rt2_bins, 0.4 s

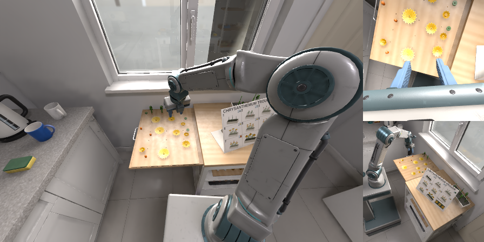R 495 209 320, 27 12 -96, 44 -90 1, 48. Base. Head 3 46. Camera 5 154 768, 70 3 -72, 5 -100 0

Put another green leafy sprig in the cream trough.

0 128 128 128 128 128 128 144 201 130 140 128 128
